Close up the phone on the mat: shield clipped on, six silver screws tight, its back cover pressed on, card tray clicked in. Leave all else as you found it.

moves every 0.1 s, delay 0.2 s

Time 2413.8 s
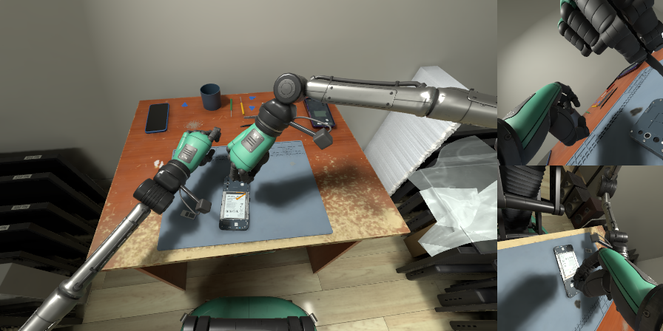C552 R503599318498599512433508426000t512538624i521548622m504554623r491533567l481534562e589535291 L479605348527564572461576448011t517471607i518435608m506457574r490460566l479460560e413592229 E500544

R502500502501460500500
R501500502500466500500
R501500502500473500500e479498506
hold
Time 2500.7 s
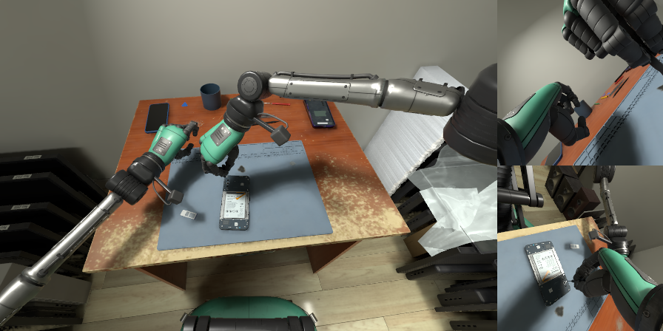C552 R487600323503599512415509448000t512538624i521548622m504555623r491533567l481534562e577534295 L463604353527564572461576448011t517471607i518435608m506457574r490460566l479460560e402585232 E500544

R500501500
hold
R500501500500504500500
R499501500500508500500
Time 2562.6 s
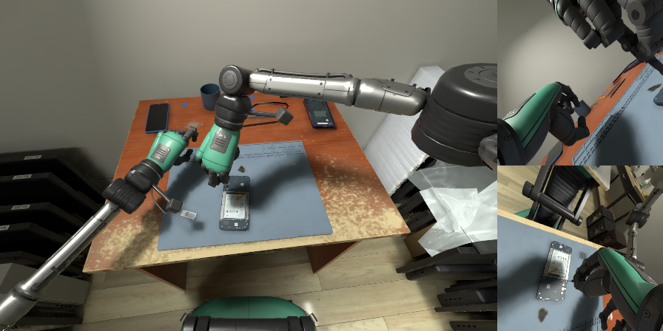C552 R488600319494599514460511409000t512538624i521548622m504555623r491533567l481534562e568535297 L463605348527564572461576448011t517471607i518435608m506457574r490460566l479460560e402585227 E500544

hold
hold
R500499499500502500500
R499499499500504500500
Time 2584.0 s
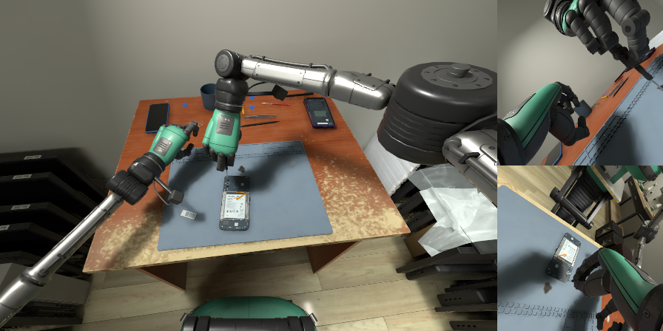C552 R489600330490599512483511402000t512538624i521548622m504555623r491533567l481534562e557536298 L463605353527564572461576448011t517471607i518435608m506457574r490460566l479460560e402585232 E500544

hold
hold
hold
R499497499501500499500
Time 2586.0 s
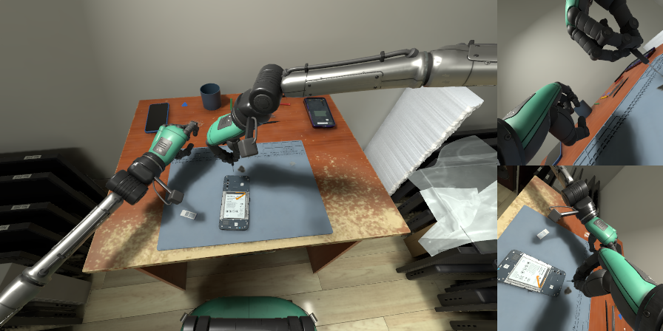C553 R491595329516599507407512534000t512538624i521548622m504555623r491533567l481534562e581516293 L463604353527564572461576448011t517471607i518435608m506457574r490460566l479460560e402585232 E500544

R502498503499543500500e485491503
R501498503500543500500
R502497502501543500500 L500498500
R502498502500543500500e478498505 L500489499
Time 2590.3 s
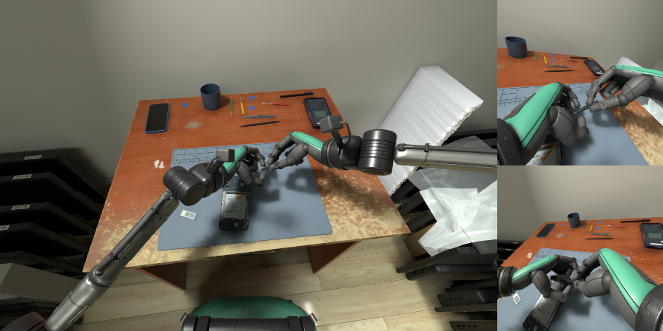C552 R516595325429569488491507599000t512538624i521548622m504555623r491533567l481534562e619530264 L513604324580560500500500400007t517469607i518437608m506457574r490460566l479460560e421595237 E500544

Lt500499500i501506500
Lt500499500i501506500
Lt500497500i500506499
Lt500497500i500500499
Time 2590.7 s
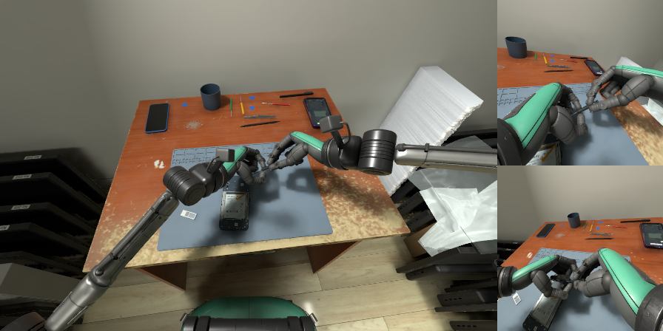C552 R516595325429569488491507599000t512538624i521548622m504555623r491533567l481534562e619530264 L513604324580560500500500400001t517466607i519443609m506457574r490460566l479460560e421595237 E500544

Lt500501499i500502498
Lt501499498i501504497m500500499r500500499l500500499
Lt501497497i501507497m500500497r500500497l500500497
Li501505498
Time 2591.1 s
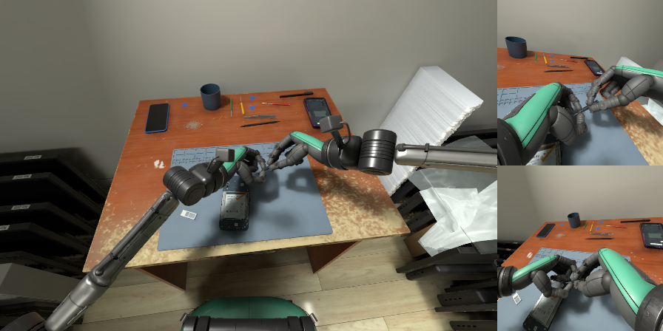C552 R516595325429569488491507599000t512538624i521548622m504555623r491533567l481534562e619530264 L513604324580560499500500400000t517465606i519445608m506457574r490460566l479460559e421595237 E500544

Li501505498m500500497r500500497
Lm500500497r500500497l501500498
Lt500497499m500500497l501499498
Lm500500497r500500497l500499498
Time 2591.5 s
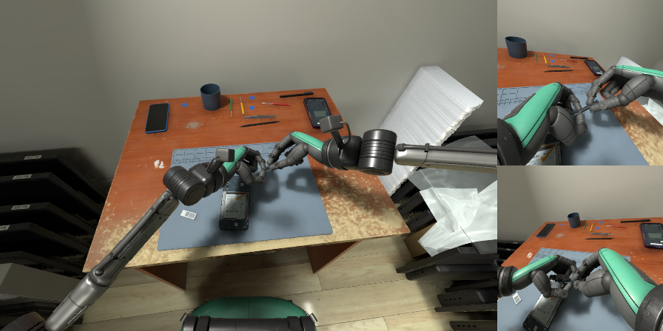C552 R516595325429569488491507599000t512538624i521548622m504555623r491533567l481534562e619530264 L513604324580560499500500400000t518465605i519446608m506457569r490460561l479460556e421595237 E500544

Lm500500497r500500497l500500498
Rt504495500i500506502m500503500
Rt505493501 Lm500500497r500499498l500499498
Rt506493501
Rt506491501i500505502m500502500
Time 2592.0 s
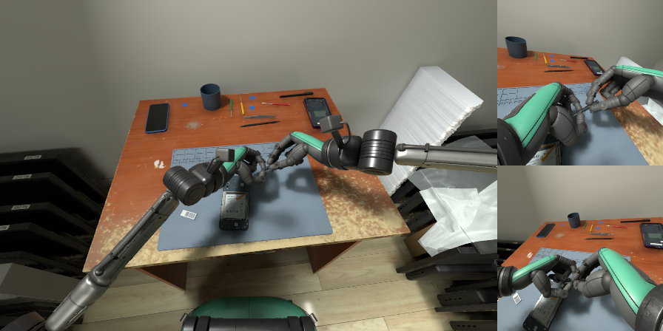C552 R516595325429569488491507599007t516533625i521553624m504557623r491533567l481534562e619530264 L513604324580560499499500400000t518465606i519447608m506457565r491460558l479459553e421595237 E500544

Rt501492500m500500501 Lt500495498m500499499r499499499l500499498
Rt498493500m500499501
Rt496493500m500498500
Rt497492500m500499501 Lm500499499r500499499
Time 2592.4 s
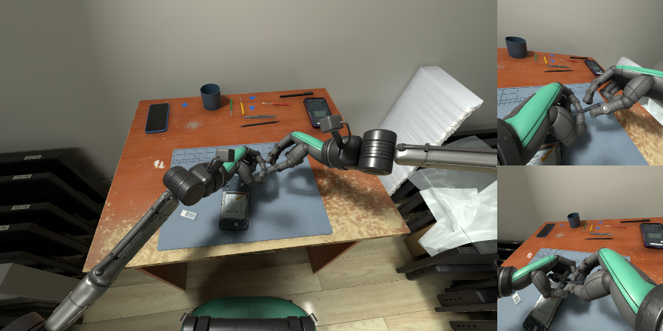C552 R516595325429569488491507599018t518524625i521557626m504557624r491533567l481534562e619530264 L513604324580560500500500400000t517464606i519447607m506456563r490459557l478458551e421595237 E500544

Rt498492500
Rt499493499
Rt499496499
hold
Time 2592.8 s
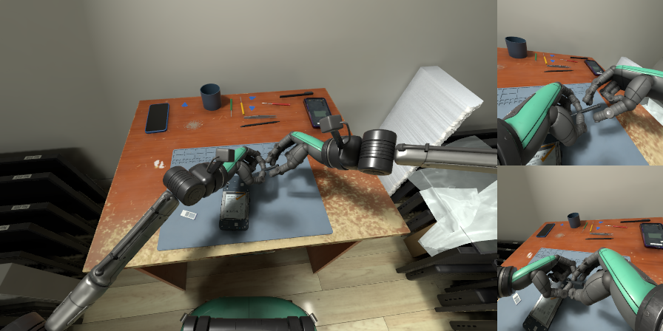C552 R516595325429569488491507599026t515516625i521557626m504557625r491533567l481534562e619530264 L513604324580560500500500400000t517464606i519447607m506455563r490458556l478458551e421595237 E500544

Rt500501500
Rt500501500
R502498500
R506495500
R511491500
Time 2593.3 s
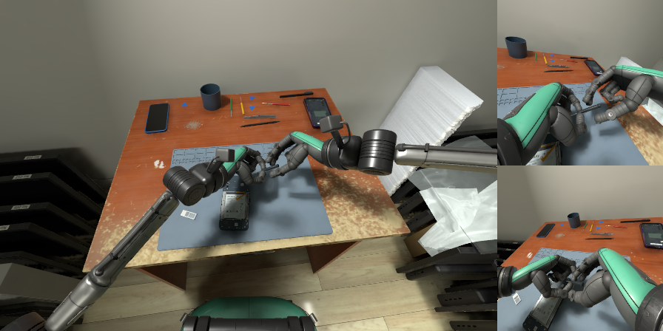C552 R516595325429569488491507599027t515515625i521557626m504557625r491533567l481534562e619530264 L513604324580560500500500400000t517464606i519447607m506455563r490458556l478458551e421595237 E500544

R517487500
R522482500
R527479501e512488476
R530477501500501499500e514500469 L498500503500500502500
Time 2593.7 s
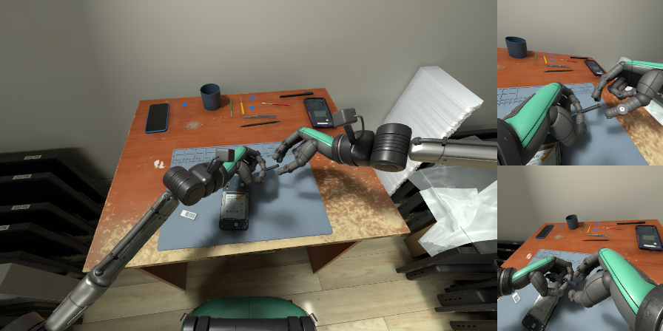C552 R522590325429569488491507599027t515515625i521557626m504557625r491533567l481534562e622524259 L513604324580560500500500400000t517464606i519447607m506455563r490458556l478458551e421595237 E500544

R534476502499502499500e513506467 L495500509500500506500
R531480505497505497500 L492500516500499511500
R523491510495510495500 L489502523500499515500
R514501515495514493500 L486503528500498518500
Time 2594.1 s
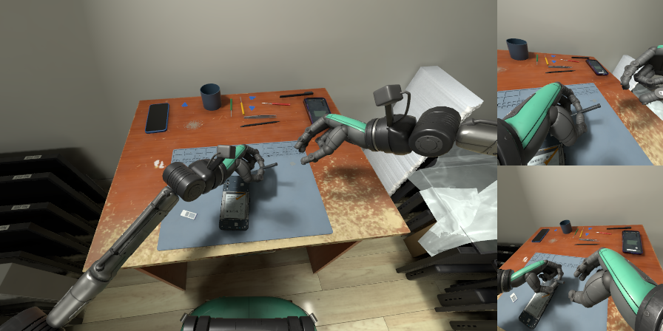C552 R536581326430571490496510599027t515515625i521557626m504557625r491533567l481534562e627525247 L511605329574568500500500400000t517464606i519447607m506455563r490458556l478458551e421594240 E500544

R511505518494517492500 L485503531500498519500
R511505518494517492500 L485503530499498519500
R511505517494517492500 L486503529499499519500
R511506517494517492500 L486503529500499520500t502495498i500504499r500499500
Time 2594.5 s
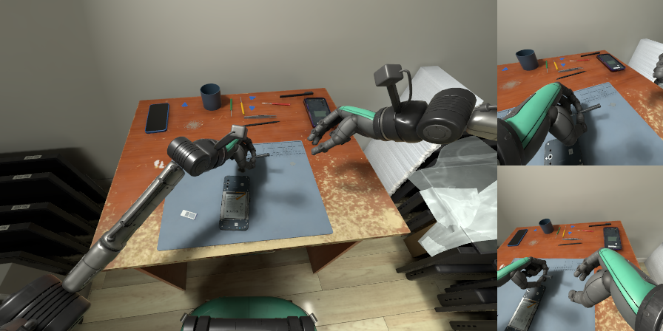C552 R541583333436577498517517597027t515515625i521557626m504557625r491533567l481534562e625523250 L505607339556583501502500400000t517464606i519447607m506455563r490458556l478458551e424591253 E500544

R510506517494518491500 L486503529500499520500
R510505518495518491500 L488506526500498517500
R510505518495517492500 L491511520500499513500
R510505518494517492500e486491524 L494516512500499508500
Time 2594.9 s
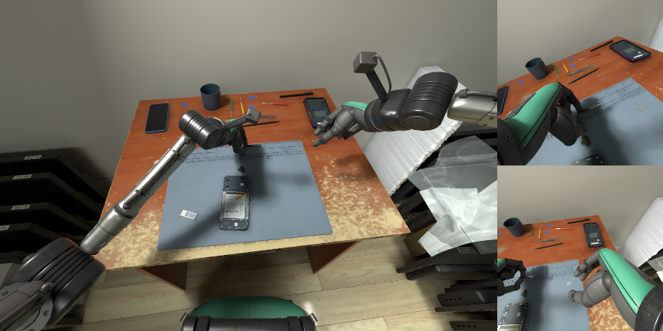C552 R546585340446584506542521588027t515515625i521557626m504557625r491533567l481534562e622521258 L499609351533594501503500400000t517464606i519447608m506455562r490457556l478458551e428586265 E500544

R510505517494517492500e483489526 L497519506e501499502
R510505517494517491500 L499519501
R510504518494517492500 L499514500
R510506517494517492500 L500511499
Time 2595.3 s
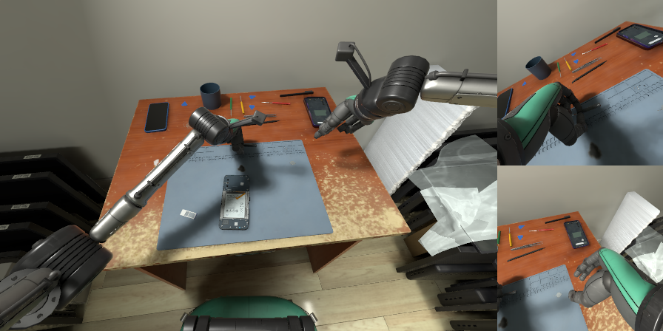C553 R551587348458590511564521574027t515515625i521557626m504557625r491533567l481534562e615517267 L497616354526597501504500400000t517464606i519447608m506455562r490457556l478458551e429585266 E500544

R510506518494517492500 L500507500
R509507518494517491500 L500505500
R510506518494517491500 L500504500
R510506518494517492500 L500502500
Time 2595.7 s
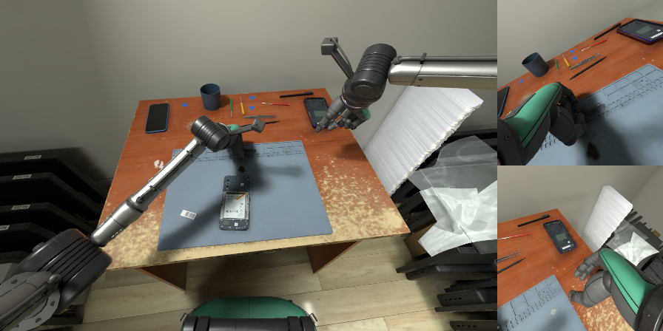C552 R555591355471595511582519555027t515515625i521557626m504557625r491533567l481534562e606516278 L497620354526596501504500400000t517464606i519447608m506455562r490457556l478458551e429586266 E500544

R510506518494517492500e470499522
R510506519494517492500
R510505519494517491500
R510506518494517492500
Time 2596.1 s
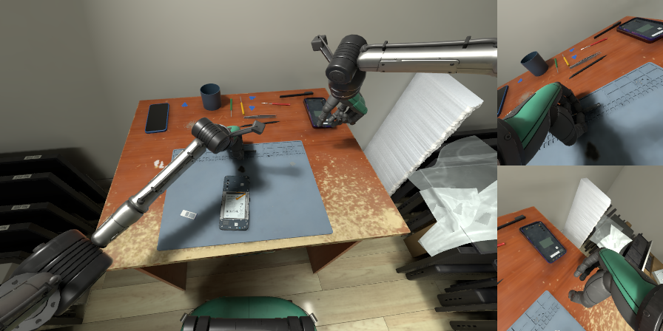C552 R560593363484598508594512532027t515515625i521557626m504557625r491533567l481534562e594516287 L497621354526596501504500400000t517464606i519447608m506455562r490457556l478458551e429586265 E500544

R510506518495517492500
R509506517495515493500
R507505513496512494500
R505502508498508496500
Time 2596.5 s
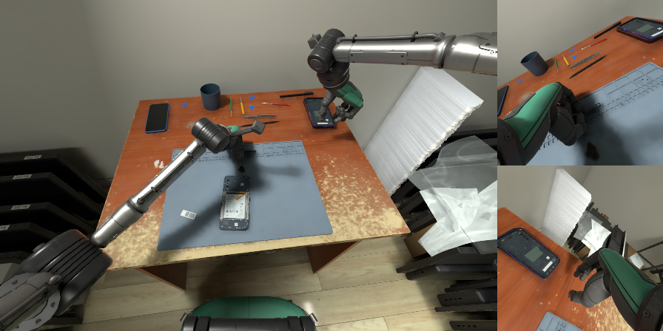C552 R565596370496600502600504509027t515515625i521557626m504557625r491533567l481534562e580522294 L497621354526596501504500400000t517464606i519447608m506455562r490457556l478458551e429586265 E500544

hold
R501499501500501499500
hold
R500500500
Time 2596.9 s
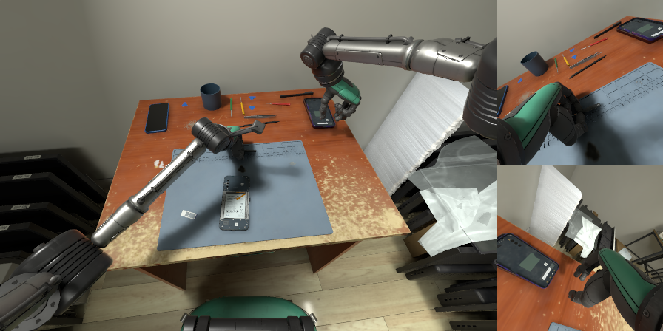C552 R566596372500600500600500502027t515515625i521557626m504557625r491533567l481534562e574525296 L497621354526596501504500400000t517464606i519447608m506455562r490457556l478458551e429586265 E500544

Lt501497498i501503498
Lt500499499i500501499
L500501499t500501500i500499500
Lt500501500
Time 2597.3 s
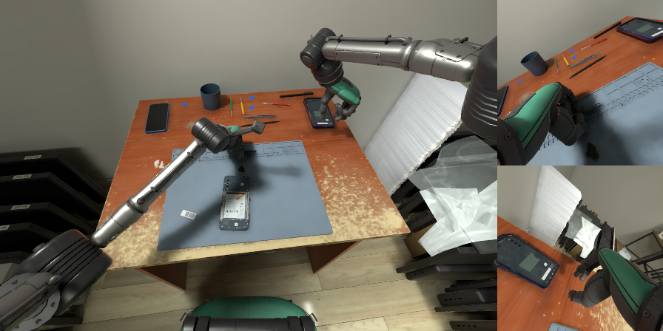C552 R566597372500600500600500502027t515515625i521557626m504557625r491533567l481534562e574525296 L497621354526596501504500400000t517465606i519447608m506455562r490457556l478458551e429586265 E500544

Lt500502500i500498500
Lt500503500i500498500
L500499500t500506502i499493500m500501502r500501501l500501501
L500497500t500508501i499491500m500501506r500503503
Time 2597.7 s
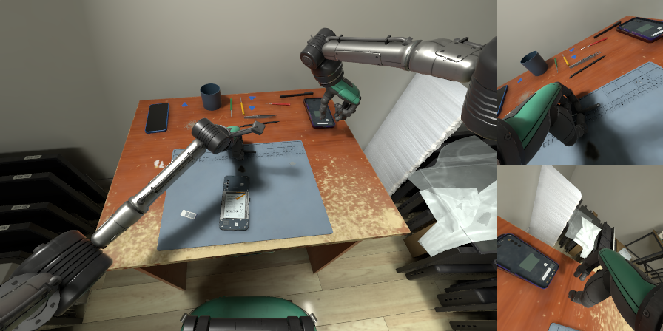C552 R566597372500600500600500502027t515515625i521557626m504557625r491533567l481534562e574525296 L497621354526596501504500400002t517467606i519445608m506455562r490457556l478458551e429586265 E500544

L500495500t500507500i499493499r500502506l501502505
L500493500t500503500m500500506r500500505l500501504
L500489500t500498500m500500506r500500504l501501506
L500479499t500495499l500501504
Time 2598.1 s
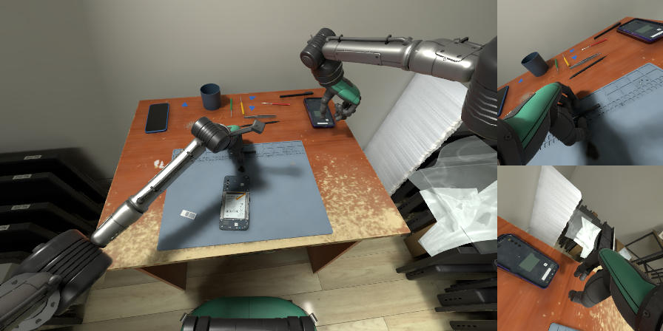C552 R566597372500600500600500502027t515515625i521557626m504557625r491533567l481534562e574525296 L497619354526596501504500400013t517474606i518436608m506456569r490460561l479460555e429586266 E500544

L500469499t500496500i500501500r500500502l501501503
L497464495500501495500m500500502r500500502l500500502
L495466491500501490500r500500502l500500501
L492472486500501485500r500500502
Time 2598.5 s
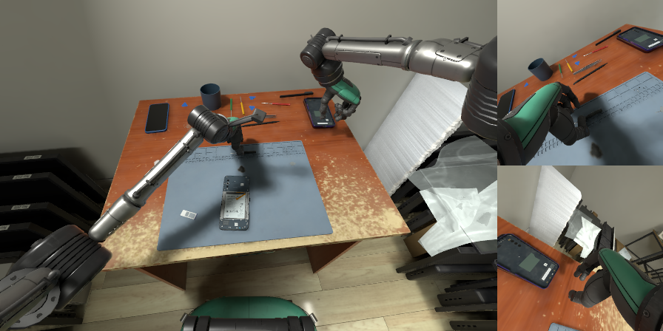C552 R566597372500600500600500502027t515515625i521557626m504557625r491533567l481534562e574525296 L497609353528596501504500400009t517470606i518436608m506456573r490460564l479461559e428585267 E500544

L490478484501500482500
L489482482500501480500
L490483482500501479500e479505473
L490482483500501479500
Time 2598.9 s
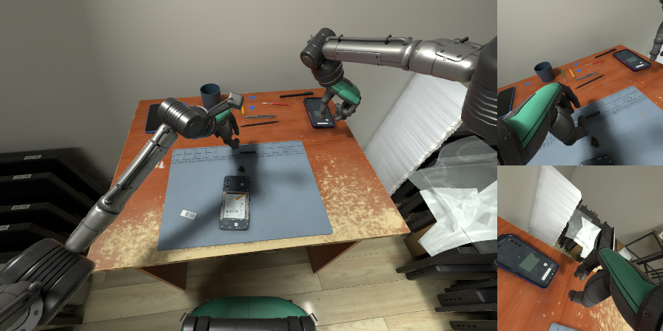C552 R566597372500600500600500502027t515515625i521557626m504557625r491533567l481534562e574525296 L494598346553585501503500400008t517470607i518437608m506456574r490460566l478461559e421587259 E500544

L490483483501501479500
L491483483501501479500
L491483482500501479500
L491483482500501480500
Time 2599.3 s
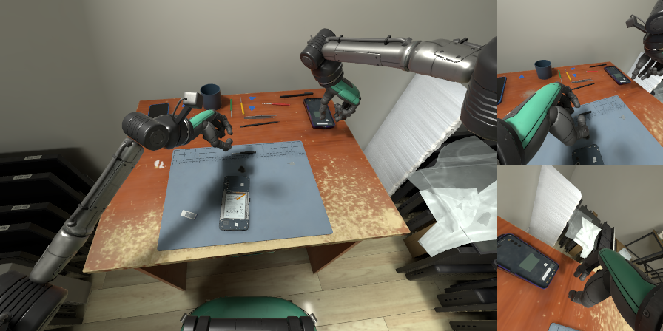C552 R566597372500600500600500502027t515515625i521557626m504557625r491533567l481534562e574525296 L491591341573569502502500400008t517470607i518437608m506456574r490460566l478461559e414589248 E500544

L491484482500501480500
L491484483500501479500
L491484483500501479500
L492484483501501479500
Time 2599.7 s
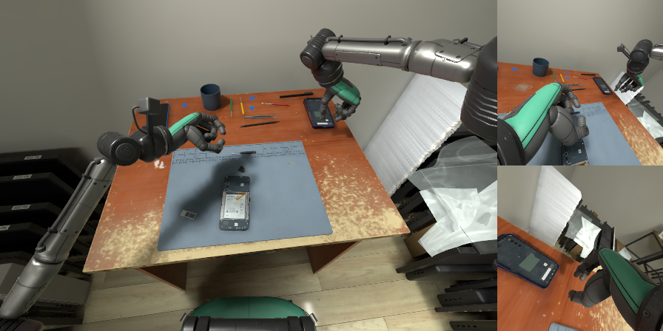C552 R566597372500600500600500502027t515515625i521557626m504557625r491533567l481534562e574525296 L488584334589545501501499400008t517470607i518437608m506456574r490460566l478461559e410590236 E500544

L492484482501501479500
L492484482500501479500
L493485483500501480500
L495487486500501483500
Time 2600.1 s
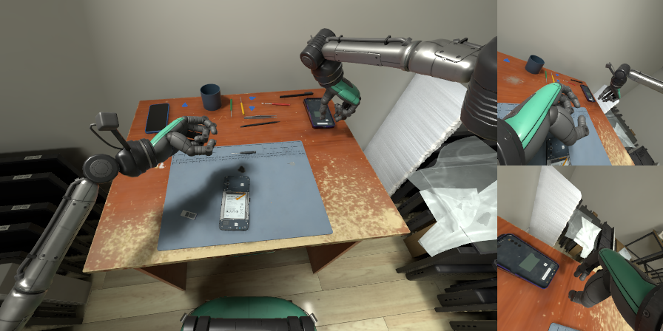C552 R566597372500600500600500502027t515515625i521557626m504557625r491533567l481534562e574525296 L484575326599515500500500400008t517470607i518437608m506456574r490460566l478461559e411591225 E500544

L496491490500501488500
L498495494500501493500
hold
hold
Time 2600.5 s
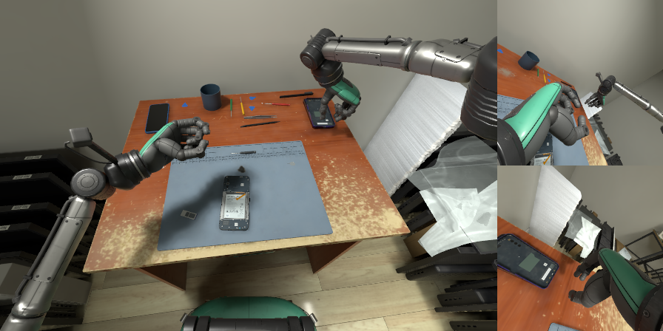C552 R566597372500600500600500502027t515515625i521557626m504557625r491533567l481534562e574525296 L483571322600500499499500400008t517470607i518437608m506456574r490460566l478461559e415593219 E500544

hold
Ri501502500m500501500
Rt500494501i501514503m500508502r499501500 L500499500
Rt500484501i502532503m500524504r499502500l500501499
Rt500477499i502540499m501534503r499505499l499502499
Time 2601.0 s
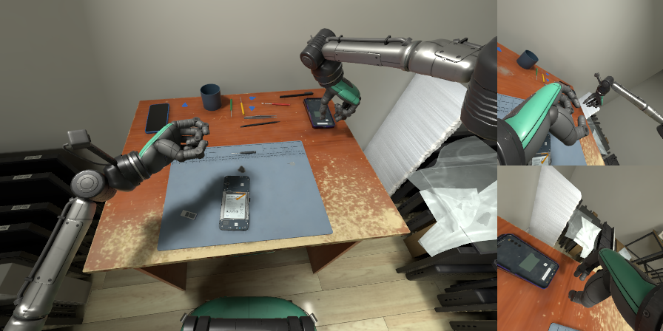C552 R566597372500600500600500502037t515512625i522566628m504562626r491533567l481534562e574525296 L483571322600500499499500400008t517470607i518437608m506456574r490460566l478461559e415593219 E500544

Rt500479497i502533495m502539498r500504500l499504497 L500500500
Rm502527496
Rr500502500l500502500
Rr500502500l500501500
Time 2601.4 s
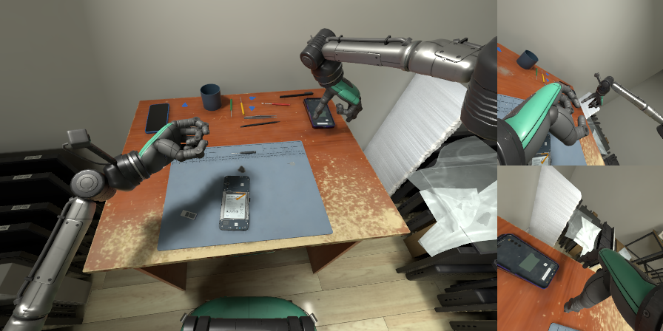C552 R566597372500600500600500502096t515490623i524603625m506601627r491537567l479538560e574525296 L483571322600500499499500400008t517470607i518437608m506456574r490460566l478461559e415593219 E500544

Ri500501500r499503499
Rr499501500
Rr500501500
hold
B503500500
B509500500
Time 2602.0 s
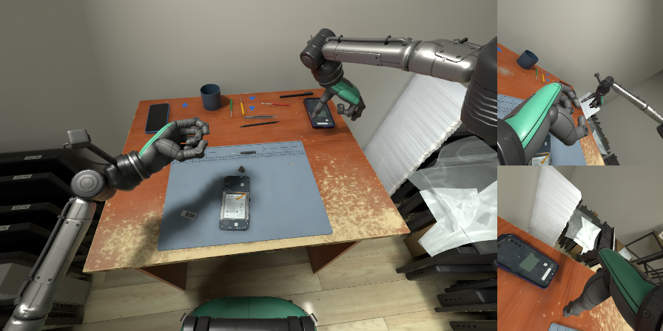C552 R566597372500600500600500502096t515488623i524606624m506606625r490540567l479539560e574525296 L483571322600500499499500400008t517470607i518437608m506456574r490460566l478461559e415593219 E500544

B519500500
B527500500
B533500500
L500501503500500500500 B535500501
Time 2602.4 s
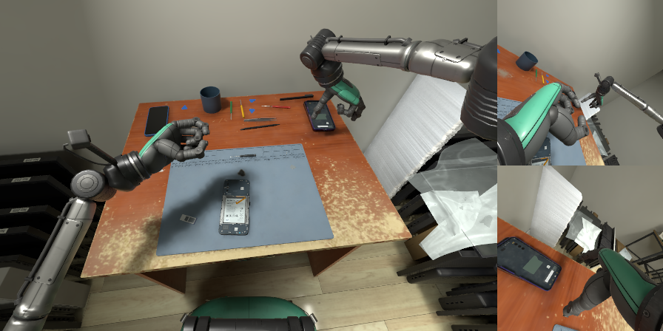C552 R563603377500600500600500503096t515488623i524606624m506606625r491540567l479539560e572531303 L481577327600500500500500400008t517470607i518437608m506456574r490460566l478461559e414599223 E500544

B533500501
B528500500
B520500500
B510500500
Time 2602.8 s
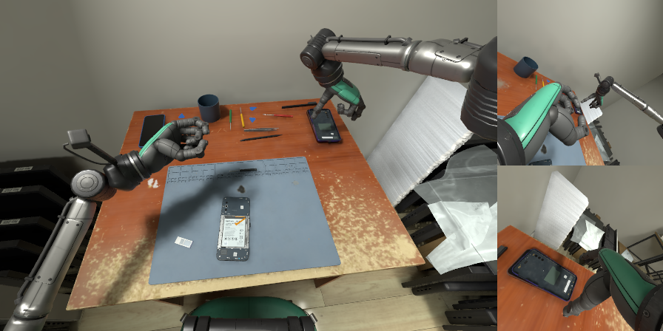C553 R568602374500600500600500502096t515488623i524606624m506606625r491540567l479539560e575530298 L485576324600500500500500400008t517470607i518437608m506456574r490460566l478461559e417598220 E500544

hold
hold
hold
L500500500
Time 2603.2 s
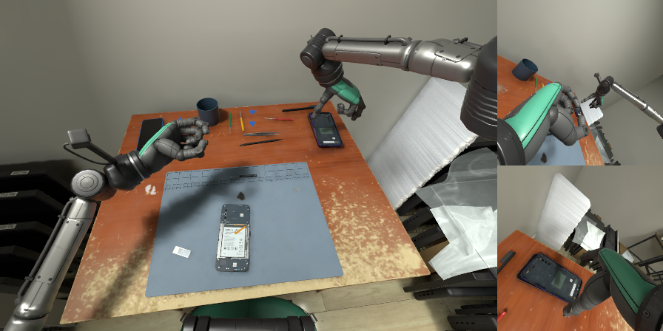C553 R566602375500600500600500502096t515488623i524606624m506606625r491540567l479539560e574530300 L483576325600500499499500400008t517470607i518437608m506456574r490460566l478461559e415598222 E500544

hold
hold
hold
hold
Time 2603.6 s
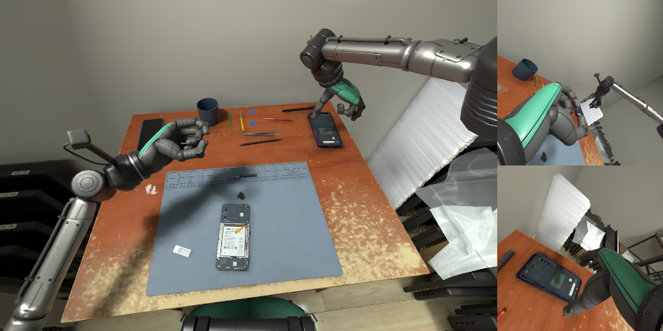C553 R563598373500600500600500503096t515488623i524606624m506606625r491540567l479539560e571526297 L480572322600500500500500400008t517470607i518437608m506456574r490460566l478461559e414594218 E500544

hold
hold
hold
hold
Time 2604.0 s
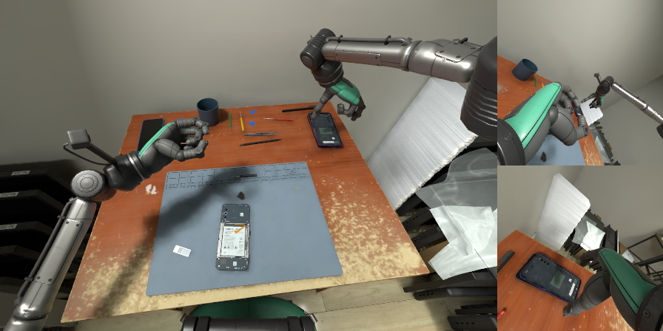C553 R563598373500600500600500503096t515488623i524606624m506606625r491540567l479539560e571526298 L480572322600500500500500400008t517470607i518437608m506456574r490460566l478461559e414594219 E500544

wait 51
R501505500t500502501i500498501m500498500
R501511500
R502519500
R502523500
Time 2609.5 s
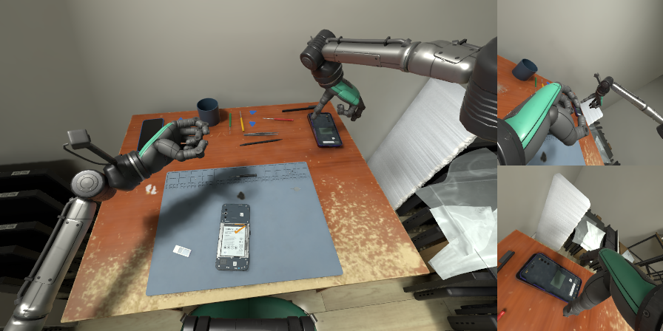C553 R563600373500600500600500503096t515489623i524605625m506605625r491540567l479539560e571527298 L480572322600500500500500400008t517470607i518437608m506456574r490460566l478461559e414594218 E500544

R502521500
R501515500
R501508500500501500500
hold
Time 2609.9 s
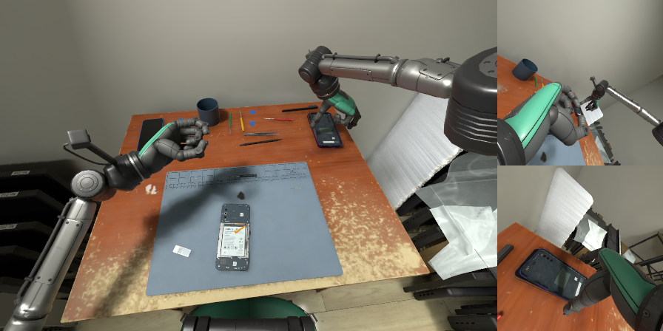C553 R564608373500600500600500503096t515490624i524604625m506604625r491540567l479539560e570532298 L480572322600500500500500400008t517470607i518437608m506456574r490460566l478461559e414594218 E500544

hold
hold
R500503500
R500507500
R500512500
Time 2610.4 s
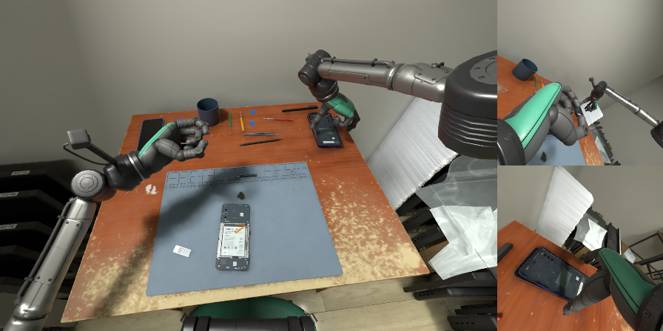C553 R564609373500600500600500502096t515490624i524604625m506604625r491540567l479539560e569533298 L480572322600500500500500400008t517470607i518437608m506456574r490460566l478461559e414594218 E500544

R500515500
R500516500
R500515500
R500510500
